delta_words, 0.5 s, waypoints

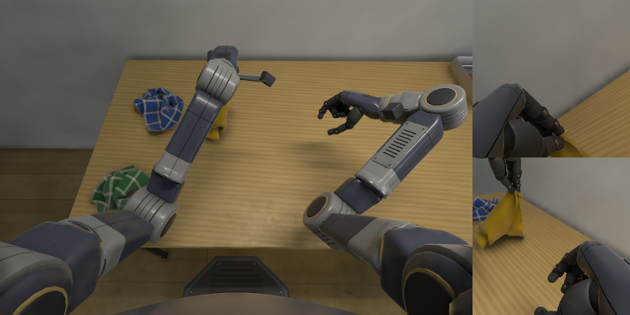R 244 497 390, -45 89 -3, -39 -17 90, 21, tips 15 21 124, 15 72 125, 6 43 75, -10 40 66, -21 39 60. L -15 460 535, 2 91 42, -3 42 -91, 0, tips 15 -39 125, 23 -50 126, 5 -49 126, -13 -47 122, -28 -49 109. Base. Head 0 60. Camera 1479, 0 87 49, 100 0 0

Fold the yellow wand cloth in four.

R close 1t500500500i500500500m500500500r500500500l500500500 L left 16 up 73 near 18 tipaway 10 cw 4 tipright 1t506459477i495524488m500513493r500499500l500500500 B500500500 E500500
